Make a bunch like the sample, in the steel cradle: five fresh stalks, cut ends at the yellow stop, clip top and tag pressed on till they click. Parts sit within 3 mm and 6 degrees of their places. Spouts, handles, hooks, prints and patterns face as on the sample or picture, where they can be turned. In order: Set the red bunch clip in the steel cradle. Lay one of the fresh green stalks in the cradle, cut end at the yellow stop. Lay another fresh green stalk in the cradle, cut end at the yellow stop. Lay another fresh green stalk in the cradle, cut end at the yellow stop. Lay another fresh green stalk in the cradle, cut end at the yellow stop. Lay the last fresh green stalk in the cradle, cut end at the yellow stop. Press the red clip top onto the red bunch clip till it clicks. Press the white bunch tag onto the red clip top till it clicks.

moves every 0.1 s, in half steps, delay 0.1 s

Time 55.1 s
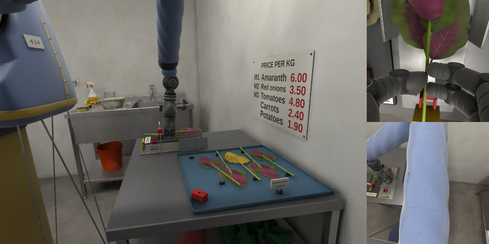C512 R476570491489599505509506401000t500488659i515507660m485508660e490418401

R499512502
hold
Rm500497498
R497498500
hold
R497502503
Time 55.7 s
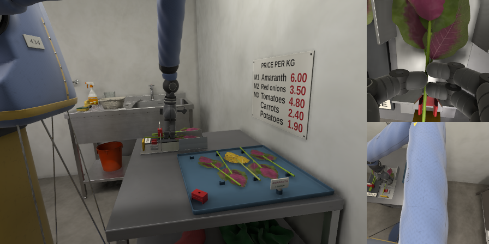C512 R476571491489599505509506401000t500488659i515507660m485508660e491419401

R497508503
R496514505
R495520503
R496522502
R496522502
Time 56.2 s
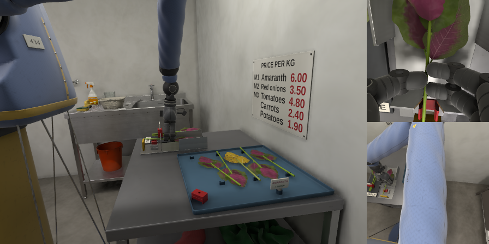C512 R476575491489599505509506401000t500488659i515507660m485508660e491423402

R496516502
R496510502
hold
hold
hold
